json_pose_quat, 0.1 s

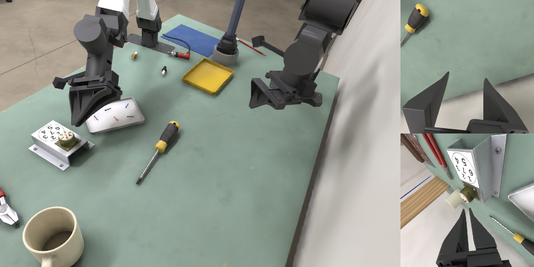R 615 -217 82, 81 34 -48, -57 23 -79, 10. L 428 182 166, 10 -4 -99, -64 76 -10, 75. Camera 974 135 555, -69 -12 -71, -32 94 15
{"right": {"position": [0.615, -0.217, 0.082], "rotation": [0.474, -0.594, 0.624, -0.182], "gripper": 0.010}, "left": {"position": [0.428, 0.182, 0.166], "rotation": [0.040, -0.343, 0.938, -0.036], "gripper": 0.075}}

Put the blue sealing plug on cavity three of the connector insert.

{"right": {"position": [0.586, -0.213, 0.080], "rotation": [0.412, -0.531, 0.734, -0.096]}, "left": {"rotation": [0.040, -0.342, 0.938, -0.036]}}
